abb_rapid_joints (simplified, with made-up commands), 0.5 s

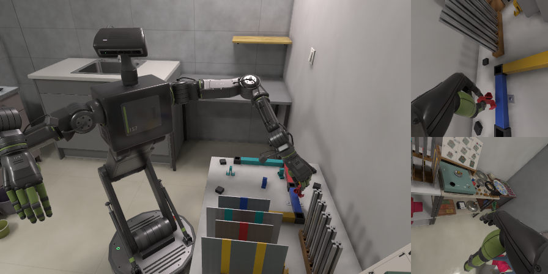R joints -1 77 41 123 83 -97 25, 357 -414 307, 0 0 -100, 100 0 0, 96, tips 15 -12 123, 21 106 124, 4 106 125, -13 107 122, -28 104 102. L joints 101 54 -124 81 60 -40 34, 606 413 90, 5 34 -94, -99 15 0, 0, tips 15 -36 124, 16 -57 125, 6 -44 66, -10 -41 58, -21 -40 52. Torso joints 391. Base. Camera 1023 -381 793, -69 52 -50, 61 80 0
T_ROB_R: MoveAbsJ [-1.4,77.4,41.2,123.1,82.9,-97.2,24.6], v10, fine, tool0;
T_ROB_R: g_MoveTo 96.0;
T_ROB_R: Set_thumb [14.9,-12.0,123.1];
T_ROB_R: Set_index [21.1,105.6,124.2];
T_ROB_R: Set_middle [3.9,106.3,125.3];
T_ROB_R: Set_ring [-12.6,106.7,121.6];
T_ROB_R: Set_little [-28.2,104.3,102.2];
T_ROB_L: MoveAbsJ [100.7,53.7,-124.2,81.4,59.6,-39.7,34.3], v10, fine, tool0;
T_ROB_L: g_MoveTo 0.1;
T_ROB_L: Set_thumb [15.1,-35.7,124.1];
T_ROB_L: Set_index [16.2,-57.5,125.4];
T_ROB_L: Set_middle [6.3,-44.0,65.9];
T_ROB_L: Set_ring [-9.5,-40.7,57.7];
T_ROB_L: Set_little [-21.1,-39.9,52.3];
Set_torso [390.6];
Set_base [0.0,0.0,0.0];

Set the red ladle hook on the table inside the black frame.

T_ROB_R: MoveAbsJ [-1.3,77.5,41.1,123.0,82.9,-97.1,24.6], v10, fine, tool0;
T_ROB_L: MoveAbsJ [98.0,53.2,-121.7,97.8,45.1,-64.0,69.2], v200, fine, tool0;
T_ROB_L: g_MoveTo 0.0;
T_ROB_L: Set_thumb [16.2,-46.2,121.0];
T_ROB_L: Set_index [17.7,-47.1,121.9];
T_ROB_L: Set_middle [6.3,-45.0,63.3];
T_ROB_L: Set_ring [-10.5,-41.9,56.4];
T_ROB_L: Set_little [-21.1,-40.9,51.9];
Set_base [0.1,-0.1,0.0];
